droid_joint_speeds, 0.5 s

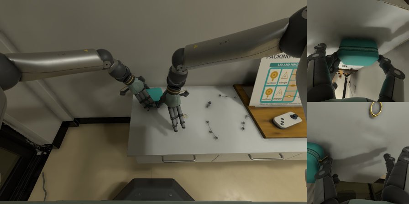R joints 110 16 -128 95 -51 28 -40, 504 -65 29, -18 13 -98, -86 -50 9, 126, tips 0 -75 145, 23 103 129, 0 74 147, -23 102 129. L joints 95 31 -111 86 -39 18 -18, 623 26 46, 10 -57 -82, 99 17 1, 95, tips 0 58 145, 23 -82 144, 0 -55 147, -23 -89 140. Torso joints 281. Base. Head 0 50. Camera 131 0 580, 64 0 -77, 0 -100 0

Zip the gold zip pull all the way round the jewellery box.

[-0.04, 0.14, 0.01, -0.12, -0.14, 0.03, -0.26, 0.00, 0.000, -0.002, 0.000, 0.000, 0.000, 0.000, 0.000, 0.000, 0.000, 0.000, 0.000, 0.000, 0.00, 0.00, 0.00, 0.00, 0.00, 0.00, 0.00, 0.37, 0.000, 0.000, 0.000, 0.000, 0.000, 0.000, 0.000, 0.000, 0.000, 0.000, 0.000, 0.000, 0.000, 0.000, 0.000, 0.000, 0.00, 0.00]
